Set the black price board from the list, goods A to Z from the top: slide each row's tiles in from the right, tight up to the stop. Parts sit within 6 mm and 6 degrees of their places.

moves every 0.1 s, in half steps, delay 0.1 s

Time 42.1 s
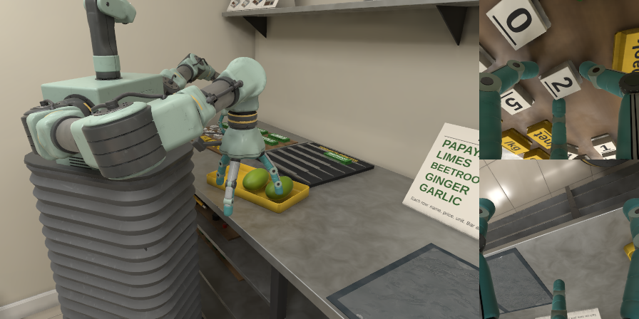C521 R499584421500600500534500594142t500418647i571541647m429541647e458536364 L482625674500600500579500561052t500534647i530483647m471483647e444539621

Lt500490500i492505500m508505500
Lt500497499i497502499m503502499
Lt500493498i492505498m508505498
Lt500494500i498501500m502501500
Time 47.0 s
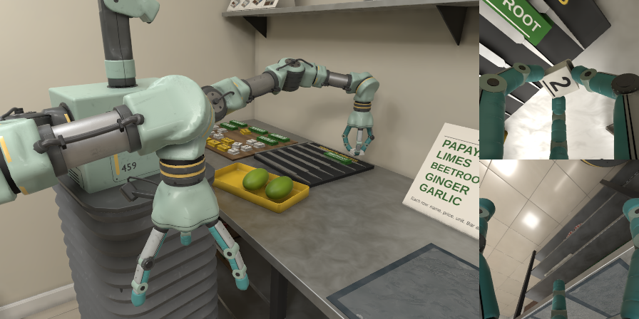C521 R479584357500600500574500568142t500418647i571541647m429541647e417536325 L606608557500600500596500527037t500524646i523486646m476486646e536537548

hold
L517502477500486500500
L537508457500474500500e537562469
L544518450500458500500e543586463
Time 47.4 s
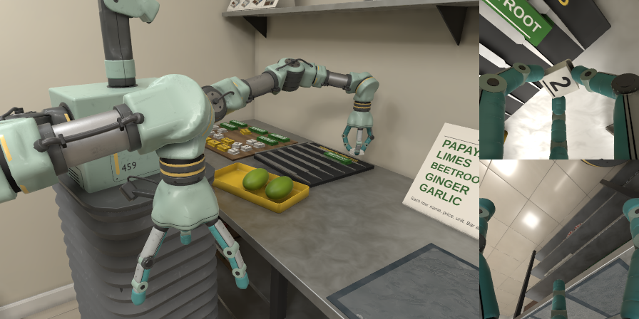C521 R479584357500600500573500568142t500418647i571541647m429541647e417536325 L607608556500600499595500531037t500524646i523486646m477486646e539541546

L535522461500452500500
L518516476501458498500i487503496
L506508487
hold
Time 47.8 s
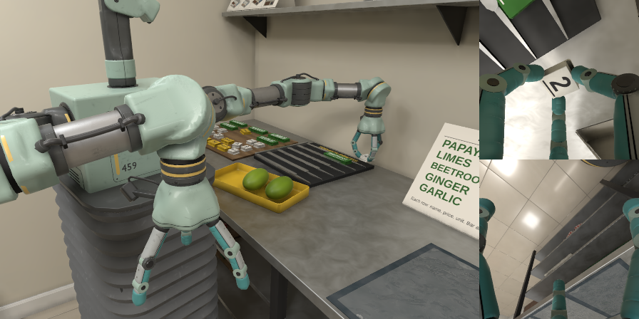C521 R480584357500600500573500568142t500418647i571541647m429541647e417536325 L614612549500600499584500554037t500524646i524486646m477486646e543551542

hold
hold
hold
hold
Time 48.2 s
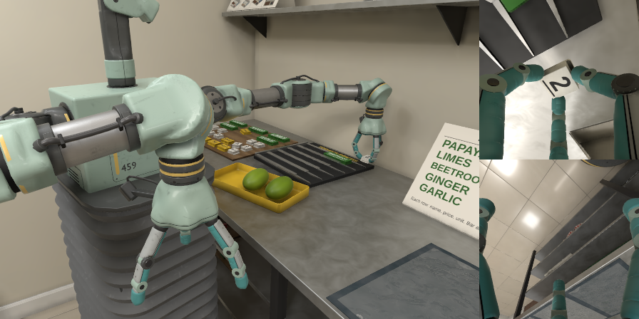C521 R479584357500600500573500568142t500418647i571541647m429541647e417536325 L614612549500600500583500555037t500524646i524485646m477486646e543552542

Li487503495
L492498502
hold
hold
hold
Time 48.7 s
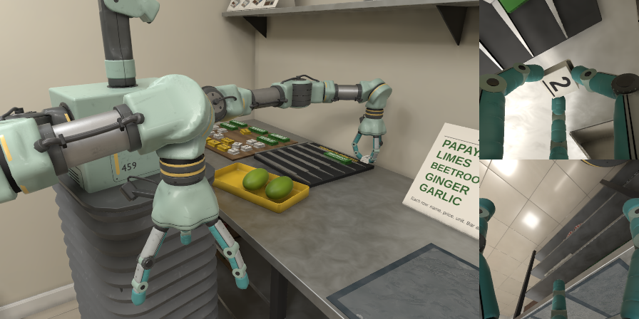C521 R479584357500600500573500568142t500418647i571541647m429541647e417536325 L614612549500600500583500555037t500524646i524486646m477486646e543551542

L492516502
L491534506
L489546510
L489542510500500500500
